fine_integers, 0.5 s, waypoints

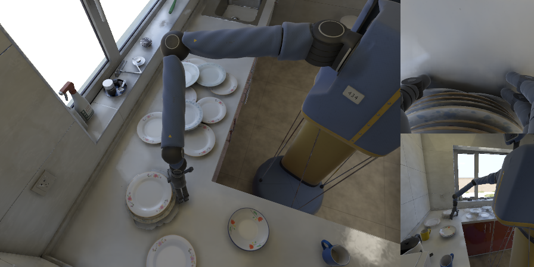R 716 -477 23, 13 -5 -99, 38 92 0, 122, tips 0 -73 177, 15 73 177, -15 70 178. Base. Camera 934 -99 1253, -38 -34 -86, -64 76 -2
71588,-47699,2325,5846,29475,-421,12190,0,-7279,17662,1517,7334,17742,-1517,6987,17824,0,0,0

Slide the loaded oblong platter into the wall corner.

80443,-55402,2431,2552,28972,-216,11889,0,-7310,17559,1517,6688,17855,-1517,6922,17806,-22,18,4
